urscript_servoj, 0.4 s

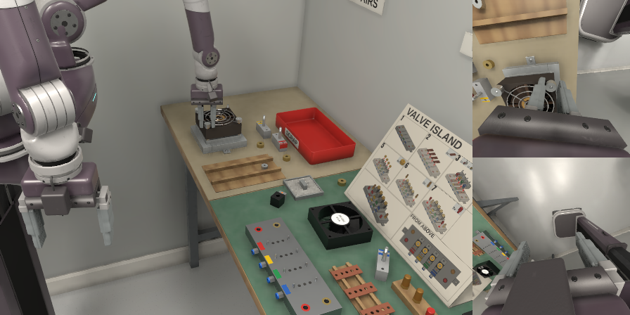R joints 45 -2 28 134 0 19 41, 218 -343 299, 0 0 -100, -100 -6 0, 94. L joints 31 60 9 100 -1 11 63, 391 388 100, 0 1 -100, -100 -5 0, 26. Torso joints 917. Base. Camera 455 -880 799, 2 84 -55, 100 -1 2
servoj([0.7817, -0.0351, 0.4906, 2.3418, 0.0071, 0.3395, 0.7178]) # right
rq_move(0) # right
servoj([0.5399, 1.0485, 0.1628, 1.7398, -0.0186, 0.1859, 1.1021]) # left
rq_move(186) # left
set_torso([0.917])
set_base([0.000, 0.000, 0.0000])

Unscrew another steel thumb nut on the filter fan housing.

servoj([0.5417, 1.0390, 0.1808, 1.7291, 0.0054, 0.1881, 0.1223]) # left
set_base([0.000, 0.000, 0.0001])
